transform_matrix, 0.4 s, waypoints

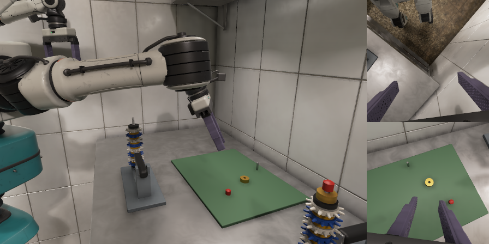R 437 -531 991, 10 -40 -91, -97 -25 1, 46. L 427 107 1200, 0 0 -100, 0 100 0, 128. Base. Camera -247 -697 1272, 88 38 -29, 39 -92 -1
right matrix: 0.233 -0.968 0.097 0.437 -0.879 -0.252 -0.404 -0.531 0.415 0.009 -0.910 0.991; gripper: 0.046
left matrix: -1.000 -0.002 0.001 0.427 -0.002 1.000 -0.002 0.107 -0.001 -0.002 -1.000 1.200; gripper: 0.128
base: 0.000 0.000 0.000

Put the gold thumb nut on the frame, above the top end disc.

right matrix: 0.232 -0.967 0.105 0.457 -0.877 -0.255 -0.408 -0.616 0.421 0.002 -0.907 0.908
left matrix: -1.000 -0.002 0.001 0.427 -0.002 1.000 -0.001 0.107 -0.001 -0.001 -1.000 1.200
